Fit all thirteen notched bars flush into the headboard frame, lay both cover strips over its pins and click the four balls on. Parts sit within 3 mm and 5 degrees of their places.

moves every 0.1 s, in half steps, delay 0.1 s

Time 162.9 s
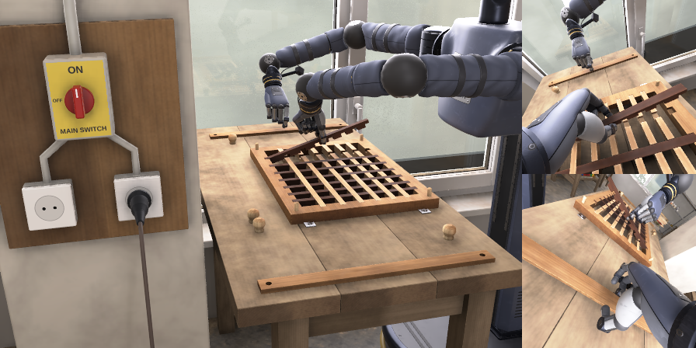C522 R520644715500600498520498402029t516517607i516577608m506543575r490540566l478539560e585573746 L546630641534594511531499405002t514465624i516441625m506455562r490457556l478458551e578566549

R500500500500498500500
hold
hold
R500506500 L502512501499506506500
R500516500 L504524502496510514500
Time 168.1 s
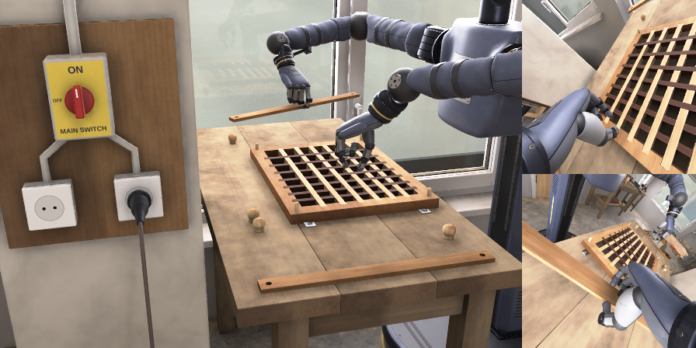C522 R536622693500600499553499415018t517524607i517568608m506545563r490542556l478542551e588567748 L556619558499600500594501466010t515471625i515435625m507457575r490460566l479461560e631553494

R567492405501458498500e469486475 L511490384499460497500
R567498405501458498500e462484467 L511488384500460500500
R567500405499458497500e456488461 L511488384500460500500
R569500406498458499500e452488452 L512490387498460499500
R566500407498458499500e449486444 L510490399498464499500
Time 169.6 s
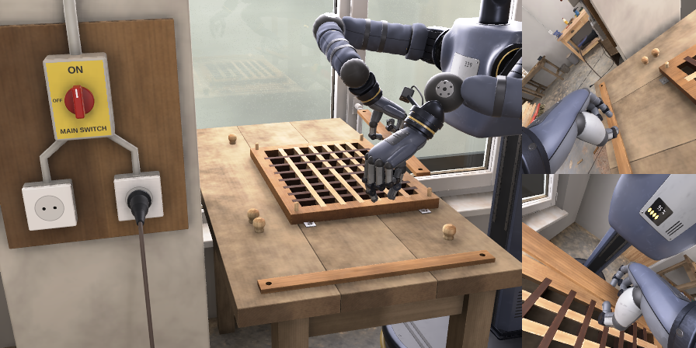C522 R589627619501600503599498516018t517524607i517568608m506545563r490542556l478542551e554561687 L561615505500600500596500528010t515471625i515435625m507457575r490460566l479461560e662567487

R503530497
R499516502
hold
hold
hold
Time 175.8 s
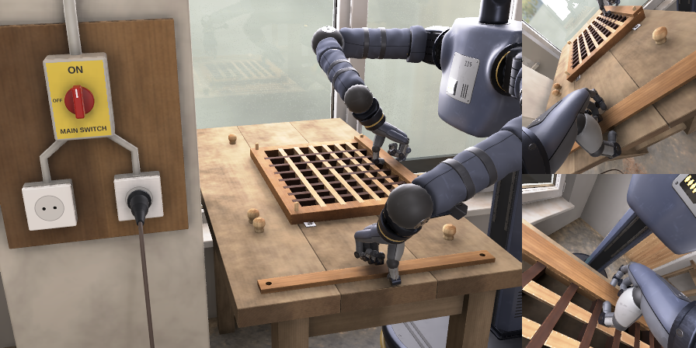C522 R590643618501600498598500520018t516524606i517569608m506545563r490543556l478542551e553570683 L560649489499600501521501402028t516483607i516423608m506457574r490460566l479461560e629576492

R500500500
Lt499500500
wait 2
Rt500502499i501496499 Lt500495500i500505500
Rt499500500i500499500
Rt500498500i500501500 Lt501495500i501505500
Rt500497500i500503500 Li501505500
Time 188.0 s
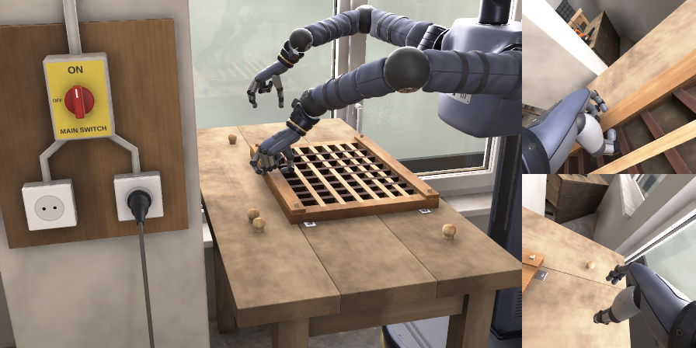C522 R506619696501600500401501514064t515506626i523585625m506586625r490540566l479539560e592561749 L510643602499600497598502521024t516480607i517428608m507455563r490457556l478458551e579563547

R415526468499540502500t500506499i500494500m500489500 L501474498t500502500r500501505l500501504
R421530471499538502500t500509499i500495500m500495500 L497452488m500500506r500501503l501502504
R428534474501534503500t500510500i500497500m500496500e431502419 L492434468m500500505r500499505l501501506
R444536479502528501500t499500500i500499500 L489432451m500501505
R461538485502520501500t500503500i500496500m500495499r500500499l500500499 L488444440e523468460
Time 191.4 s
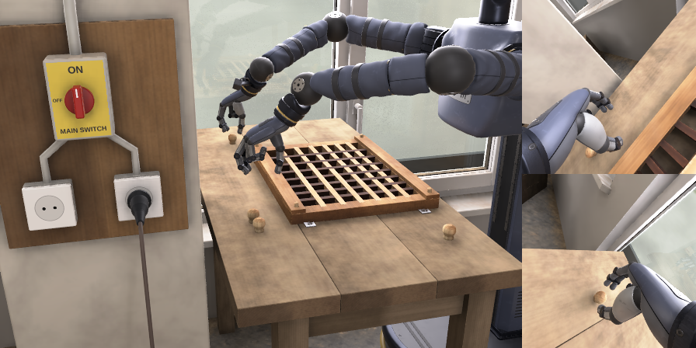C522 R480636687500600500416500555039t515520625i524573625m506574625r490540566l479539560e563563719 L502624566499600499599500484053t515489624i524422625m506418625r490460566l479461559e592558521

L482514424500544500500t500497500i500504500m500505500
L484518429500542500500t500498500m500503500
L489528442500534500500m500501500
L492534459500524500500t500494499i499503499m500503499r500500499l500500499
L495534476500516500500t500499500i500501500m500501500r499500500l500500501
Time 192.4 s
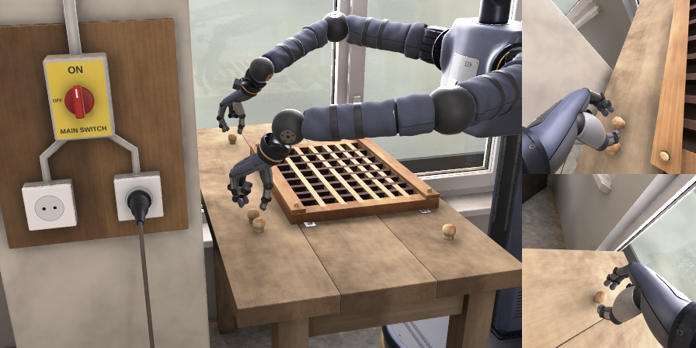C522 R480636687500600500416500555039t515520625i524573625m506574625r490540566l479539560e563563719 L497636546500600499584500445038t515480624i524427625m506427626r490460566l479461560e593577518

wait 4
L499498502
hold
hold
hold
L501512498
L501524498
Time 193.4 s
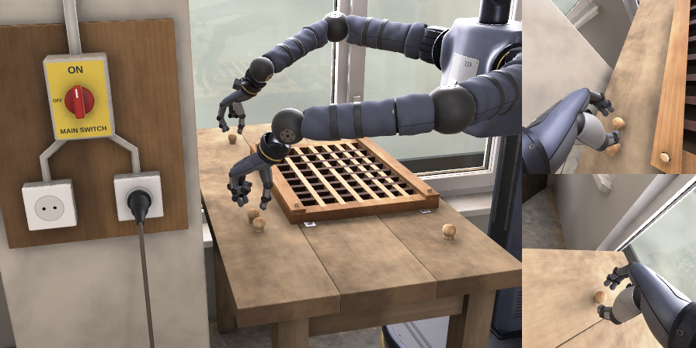C522 R480636687500600500416500555039t515520625i524573625m506574625r490540566l479539560e563563719 L497636546500600499584500445038t515480624i524427625m506427626r490460566l479461560e593576518

L502530501
L502528501
L500526500
L500522500
L500514500
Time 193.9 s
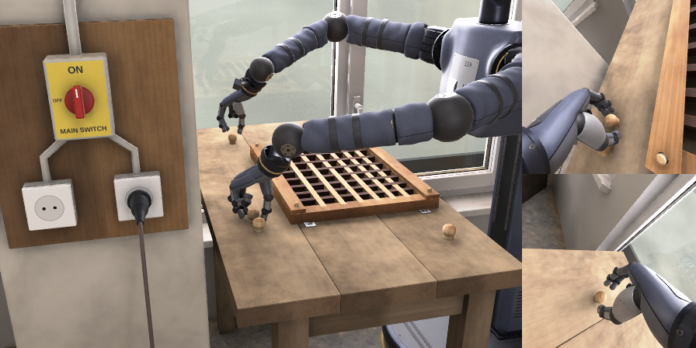C522 R480636687500600500416500555039t515520625i524573625m506574625r490540566l479539560e563563719 L497643546500600499584499445038t515480624i524427625m506427626r490460566l479461560e593581519

hold
hold
L503500499
hold
Lm500500499
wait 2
Lt500493500i500507500m500509500
Lt500489500i500511500m500511500
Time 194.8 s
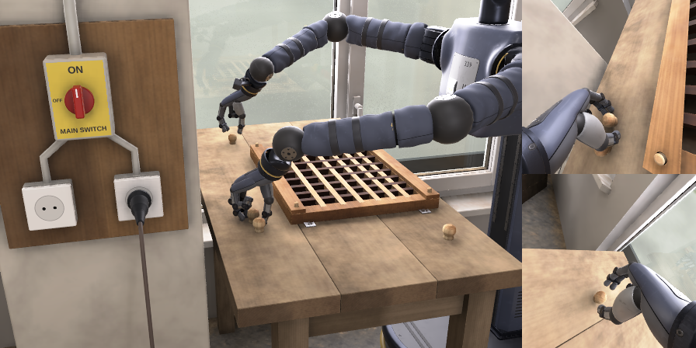C522 R480636687500600500416500555039t515520625i524573625m506574625r490540566l479539560e563563719 L497645546500600499584500445038t515480624i524427625m506427625r490460566l479461560e593582519

Lt500489500i500511500m500511500
Lt500495500i500504500m500505500
Lt500498500i500503500m500503500
Li500501500m500500499
Lt500495498i499503499m500502499r500500498l500499498
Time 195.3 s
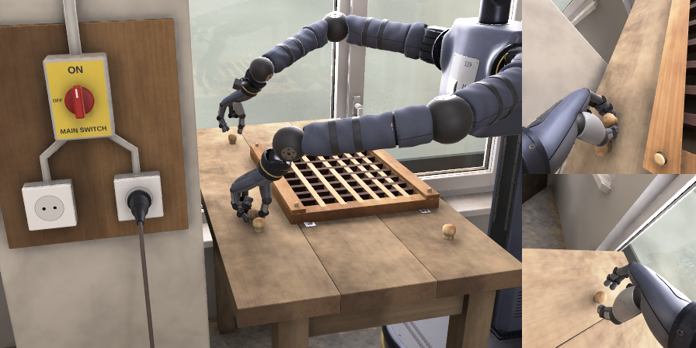C522 R480636687500600500416500555039t515520625i524573625m506574625r490540566l479539560e563563719 L498644546500600499584500445017t515470624i524437625m506438625r490460566l479461560e593582519

Lt501491497i499504498m500504498r500500497l501500497
Lt501491497
Li499505499m500505499r500500497l501499497
L500490500t500492498r500500497l501499497
L500474500e502480496
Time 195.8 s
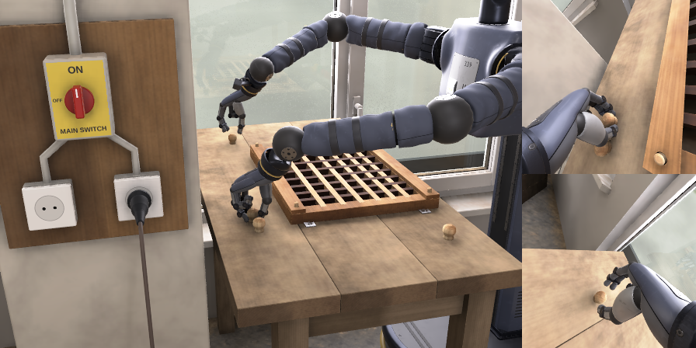C522 R480636687500600500416500555039t515520625i524573625m506574625r490540566l479539560e563563719 L498644546500600499584500445014t516468623i523438625m506439625r490460563l479461557e593582519

L502450501r500500497l500500498e506464492
L508428501m500504498l500500498
L526420501
L555428501r500499497l500499498
L577452500
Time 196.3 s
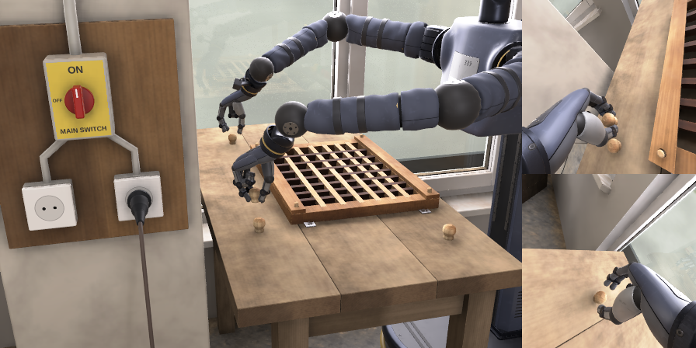C522 R480636687500600500416500555039t515520625i524573625m506574625r490540566l479539560e563563719 L500630546500600499584500445014t515468623i523439625m506440625r490460559l479460553e596573515

L588482500e568474443
L579512500e560486455
L556532501r499499499l500499499
L532536501
L515534500
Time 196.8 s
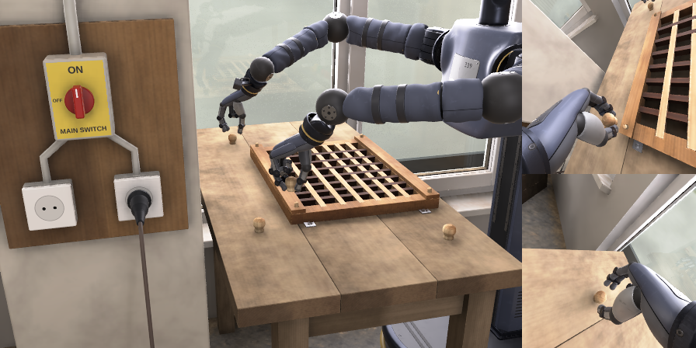C522 R480636687500600500416500555039t515520625i524573625m506574625r490540566l479539560e564564719 L520627546499600499584500446014t515468623i523439625m506440625r490459557l478459552e612567501

L504522500r500498499
hold
L499502502
hold
hold
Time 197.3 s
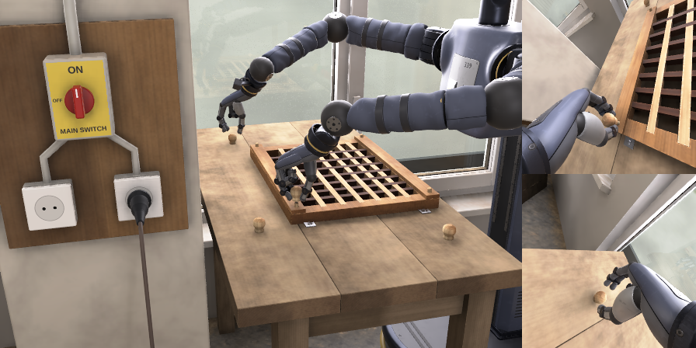C522 R480636687500600500416500555039t515520625i524573625m506574625r490540566l479539560e564563720 L522632546500600499584500445014t515468623i523439625m506440625r490457556l478458551e613569501

hold
L500502500
L499506502
L499508502
L500506500
L500504500
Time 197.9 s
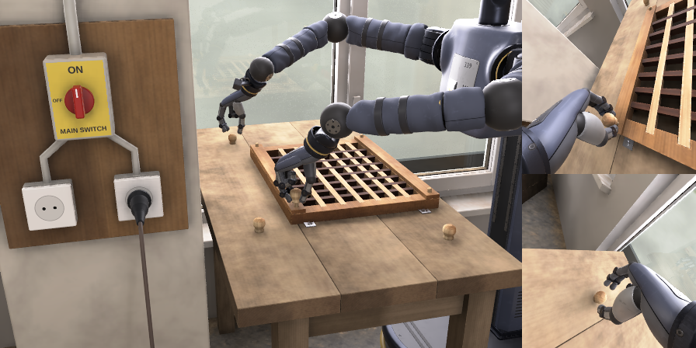C522 R480636687500600500416500555039t515520625i524573625m506574625r490540566l479539560e564563719 L522633546500600499584500445014t515468623i523439625m506440625r490457556l478458551e612570501

L500504500
L500506500
L500506500
L500506500
L500506500
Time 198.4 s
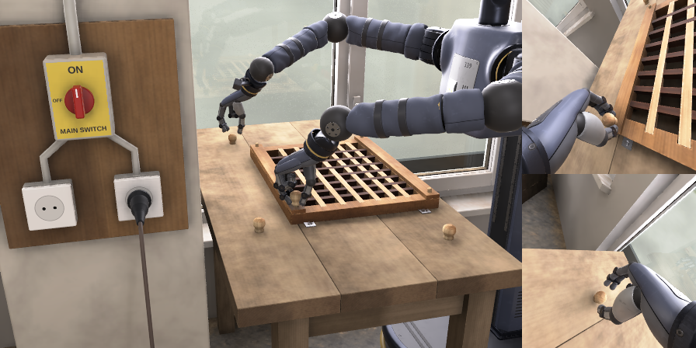C522 R480636687500600500416500555039t515520625i524573625m506574625r490540566l479539560e564563719 L522635546500600499584500445014t515468623i523439625m506440625r490457556l478458551e612570501

hold
hold
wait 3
Lt500496499i500502499m500502499
Lt500499500i500500501m500501500
Lt500501500i500498500m500498500
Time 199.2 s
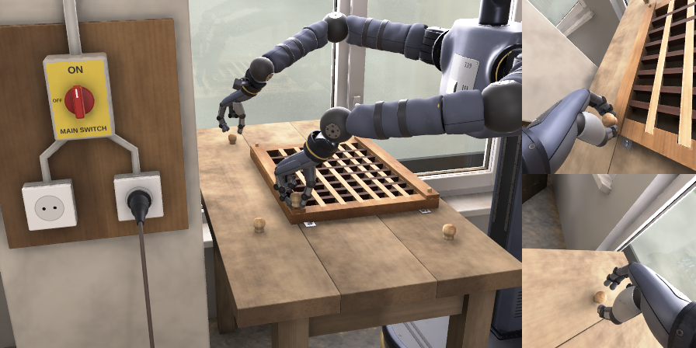C522 R480636687500600500416500555039t515520625i524573625m506574625r490540566l479539560e564563719 L522635546500600499584500445014t515469624i523439625m506440625r490457556l478458551e612571501

Lt500503500i500497500m500497500
Lt500504500i500496500m500496500
Lt500507500i500493500m500492500r500501502l500501501
Lt500505500i500494500r500504504l501503503
Li500495500m500495500r500501505l500501504
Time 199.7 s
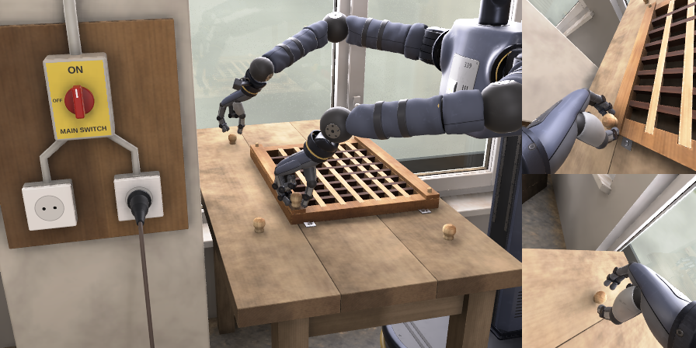C522 R480636687500600500416500555039t515520625i524573625m506574625r490540566l479539560e564563719 L522635546500600499584500445027t515475624i523433625m506433625r490457557l478459551e612571501

Lr500501503l500501503
Lr500499505l500499504
L500494500t500501501l501501505
L502486501l501501504
L502478501r500500502
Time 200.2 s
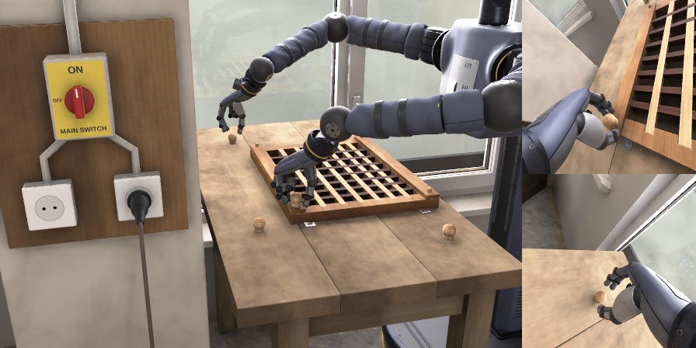C522 R480636687500600500416500555039t515520625i524573625m506574625r490540566l479539560e564563719 L522634546500600499584500445032t515477624i523429626m506430625r490459564l478460558e612571501

L503472499m500499500
L500472500r500501501
L500476500r500501501
L500484500
hold
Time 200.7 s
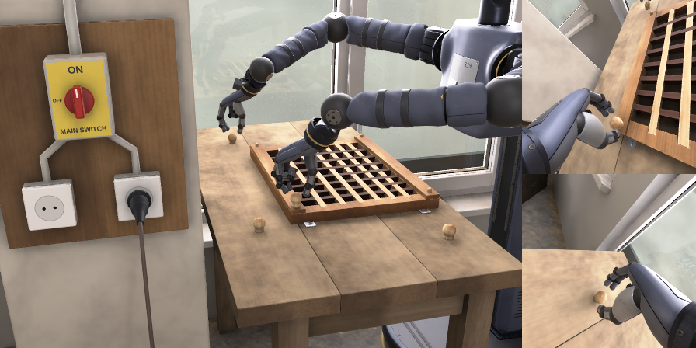C522 R480636687500600500416500555039t515520625i524573625m506574625r490540566l479539560e564563719 L522628546500600499584500445033t515477625i523429626m506429625r490460566l479461559e613568500

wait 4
Lt500494500i500505500m500504500
hold
Lt500494500i500506500m500504501
Lt500494500i500506500m500504501
Li500506500m500505500
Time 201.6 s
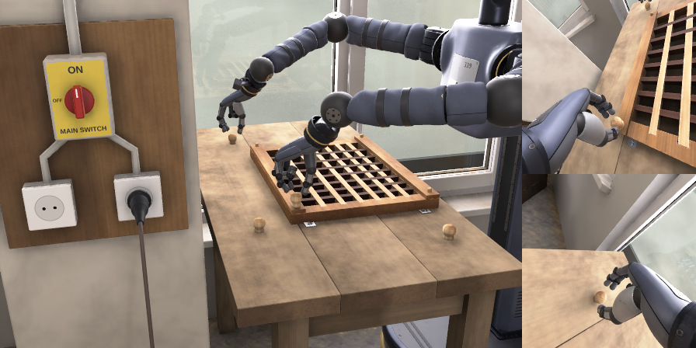C522 R480636687500600500416500555039t515520625i524573625m506574625r490540566l479539560e564563719 L522627546500600499584500445023t515472625i523434626m506433625r490460566l479461559e613568500

Lt500495500i500506500m500506500
Lt500495500i500506500m500506500
Lt500495500i500506500m500506500
Lt500494500i500506500m500506500
Lt500494500i500506500m500506500
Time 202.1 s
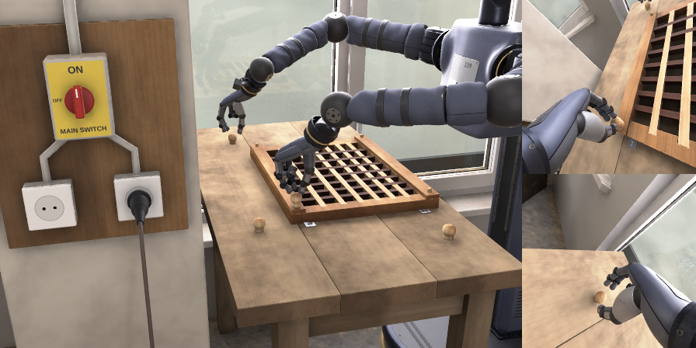C522 R480636687500600500416500555039t515520625i524573625m506574625r490540566l479539560e564563719 L522627546500600499584500445007t515465625i523443626m506441626r490460566l479461559e613568500

Lt500494500m500506500
Lt500496499i500503499m500502499
L502502501t501487496i499507497m500506497r500500499l500500499
L502506501t502480492i497510496m499509495r500500497l501500497
L500510500t502482493i497509496
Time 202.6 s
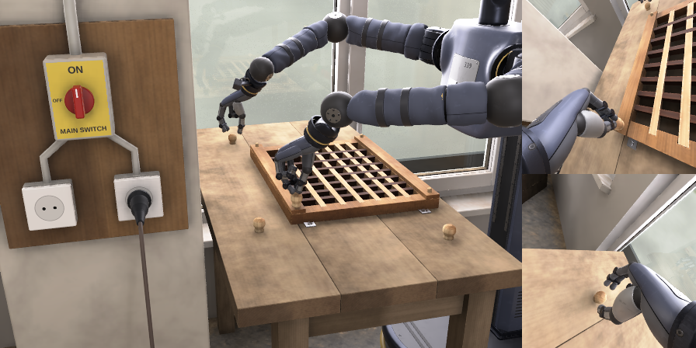C522 R480636687500600500416500555039t515520625i524573625m506574625r490540566l479539560e564563719 L522627546500600499584500445000t515458624i524449626m506447625r490460566l479461559e613568500

L500518500t501491496i498506498m500504498r500500497e500500500
L500524500t501494498i500505499m500501500r500500497l500500498
L500530500t501494498l500499498
L501534498m500501500r500499499l500499499
R496502500 L500534500
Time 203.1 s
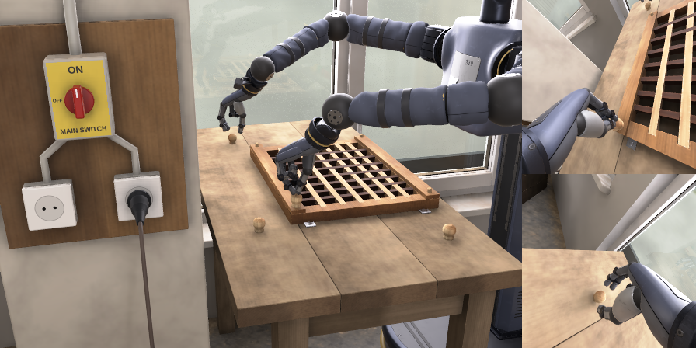C522 R481635687500600500416500555039t515520625i524573625m506574625r490540566l479539560e563563719 L522628547499600499584501446000t514457624i524450626m506450624r490460561l479461555e613568501

Lr500499501l500500501
hold
hold
hold
R492516499 L500516500t501496498i499501499m500499500r500500501l500500501
R488528497 L495498498t501507500i500492501m501490501r500500502l500500502
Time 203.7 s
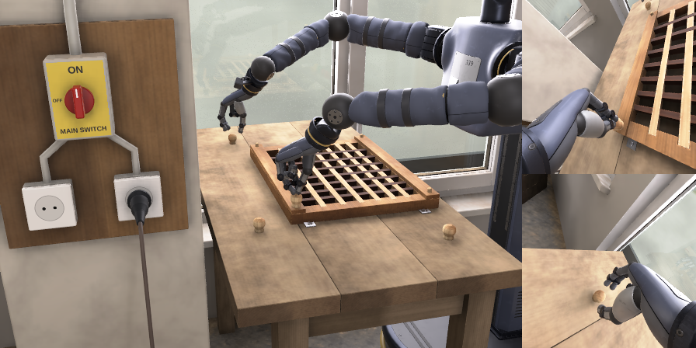C522 R481635687500600500416500555039t515520625i524573625m506574625r490540566l479539560e563563719 L522628547499600499584500446000t514457624i525451625m506450624r490459562l479460556e613568501

R491532496 L474478484501492498500t501519501i500483501m501481502l501501503
R498528499 L450462471502482501500t500522501i500479500m500484501r500500502
R502526501 L430480460501474503500m500486500r500500502l500500502e461492528
R500522500 L418510454499470502500i499491499l500500501e450504539
R500516500 L429538459500476500500r500501501e455520537
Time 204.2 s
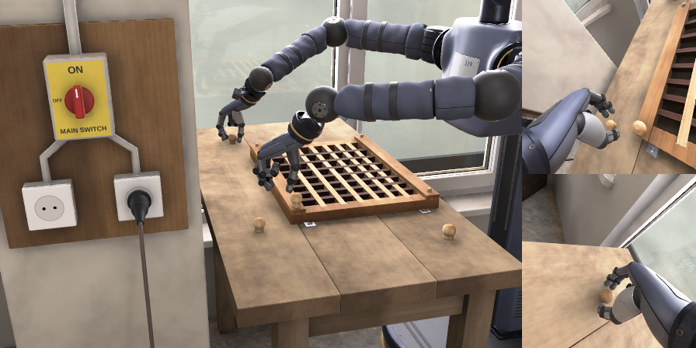C522 R479644687500600500416500555039t515520625i524573625m506574625r490540566l479539560e562567718 L509624540500600500591500459033t515478625i524429626m506430625r490459565l479461559e608567504

L453554472500484500500r500501501e465528528
L478550486i500499500e481520518
L494536495499496502500e493516506
R500502500 L498518499
hold
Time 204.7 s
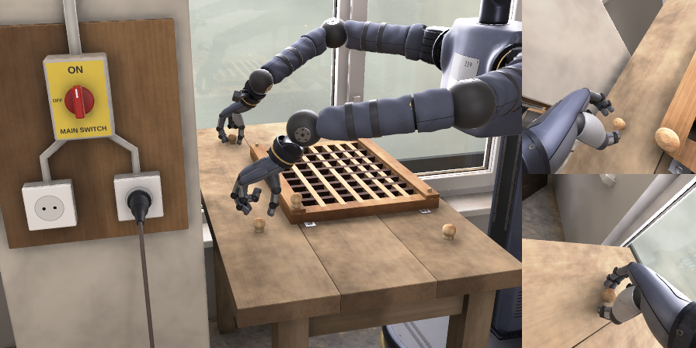C522 R479645686500600500416500555038t515520624i524573625m506574625r490540566l479539560e562568718 L501635534500600500595500469038t515480625i524427625m507427625r490460566l479461559e600572511

hold
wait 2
Rt500509500i500492500m500492500 L500514500
Rt500512500i500489500m500488500 L500526500
Rt500512500i500488500m500488500 L500530500
Rt501505499i500498500m500498500r500500499 L500530500
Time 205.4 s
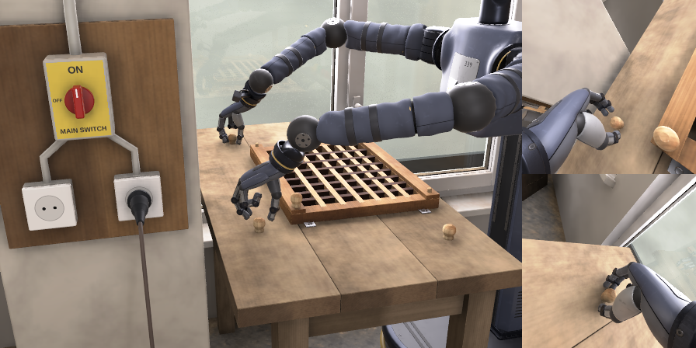C522 R479645686500600500416500555027t514525625i524567625m506567625r490540566l479539560e562568717 L501638534500600500595500469038t515480625i524427625m507427625r490460566l479461559e600574511

Rt501509498i499497499m500497499r500500498l500500498 L500528500
Rt502513496i499496498m500496497r500500497 L500522500
Rt501512497m500494498r500500497l501500497 L500512500
Rr500500497
Rr500500497l501501498
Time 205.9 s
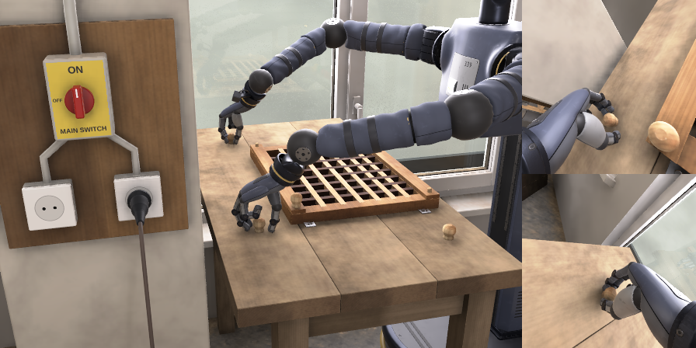C522 R479645686500600500416500555014t515533624i523561624m506563625r490540563l479540558e562568717 L501644534500600500595500469038t515480625i524427625m507427625r490460566l479461559e599577512

Rr500500497l501500498
Rr500500497l500500498
hold
Rr500501497l500500498
hold
Rl500501498
hold
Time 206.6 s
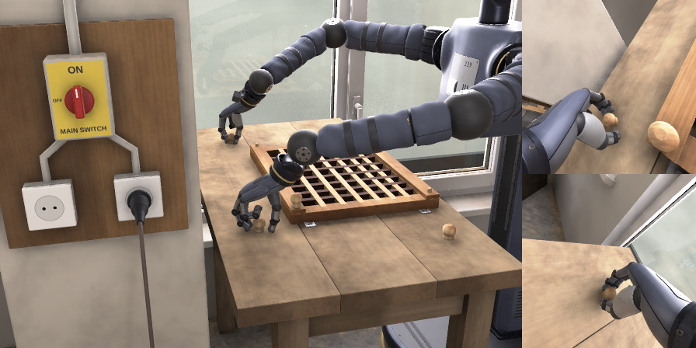C522 R479645686500600500416500555014t515533624i523561624m506563625r490541558l479540553e562568717 L501644534500600500595500469038t515480625i524427625m507427625r490460566l479461559e599577512

Rr500501499l500501498
hold
R500498500 Lt500494499i500504500m500504500
R500484500t500509498r499501499l500501500 Lt500487499i500512500m500511500
R500462500 Lt500488500m500511500
R505438494e509466509 Lt500498500i500501500m500501500
R513422482e510458507 Lt501494499i500502499m500502499r500500498l500500499
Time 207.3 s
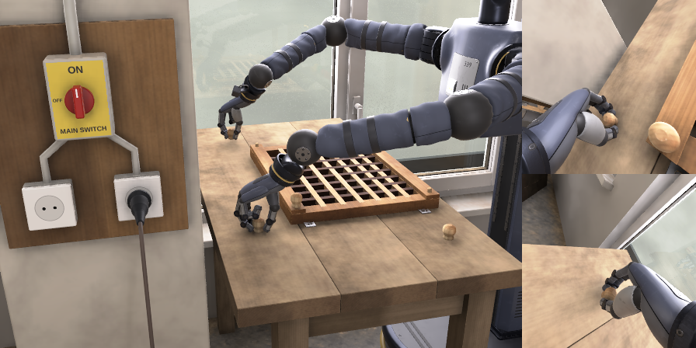C522 R479639686500600500416500555014t515533624i523561624m506563625r490542556l478542551e562566718 L501644534500600500595500469017t515469624i524437626m507437625r490460566l479461559e599577512

R526424457e505460498 Lt501491497i499504498m499503498r500500497l501500497
R539440432e500468489 L500500500t501488497i499507498m499507498
R547464416e495474478 Li499506499r500500497
R552484409e489478466 Lm500504499r500500497l501500497
R553500412
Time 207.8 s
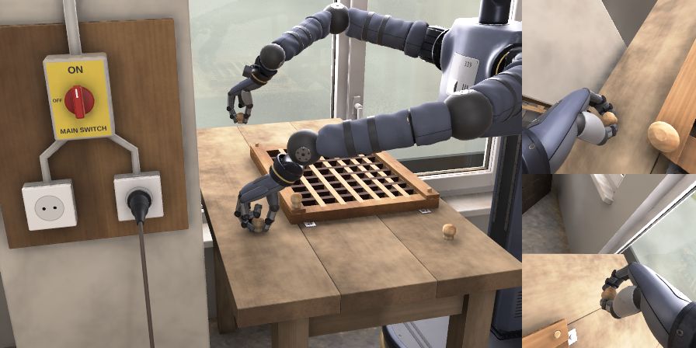C522 R489624670500600500416500555014t515533624i523561624m506563625r490542556l478542551e563556716 L501644534500600500595500469014t515466624i524437625m506438624r491460562l479461557e599577512

R548510418 Lr500500497
R537526438 Lr499500497l500500498
R526536457 L500498500
R513534477 L500482500
R503526493t499508497i500497500r500501500 L504460502500502500500r500499498l500499499
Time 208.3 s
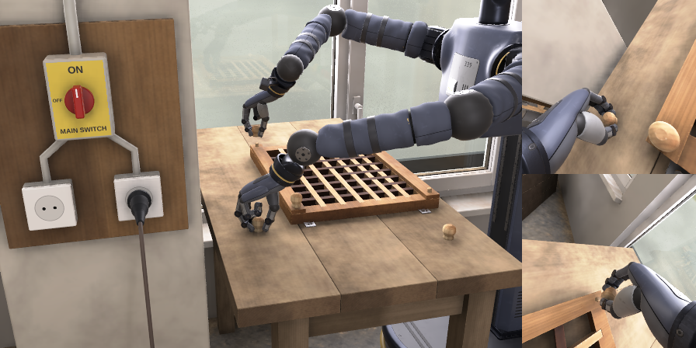C522 R500629652500600500416500555014t515533624i523561624m506563625r490542556l478542551e559557707 L501644534500600500595500469014t515466624i524437625m506438624r490460558l479461553e599577512

R502516501e498508499 L515434505500508500500e514462484
Re501494498 L533420510498516499500
L560428518500532500500i499506498r500499499l500499499
L588448524500546500500
L600468526500552500500
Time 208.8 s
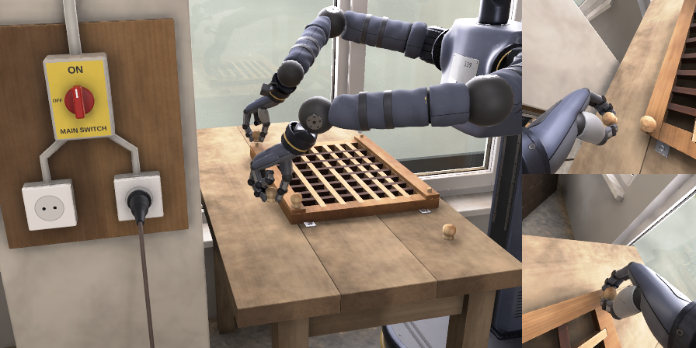C522 R500632652500600500416500555014t515533624i524560625m506563625r490543556l478542551e558558706 L511627537499600499588500452014t515466624i524437625m506438624r490459557l479459552e606569506

L603482529501554498500t500492497r499498499l500499499e557504462
L605494530501556498500e553502469
L607500531501556498500
L607502531502556496500
L605500530501556498500
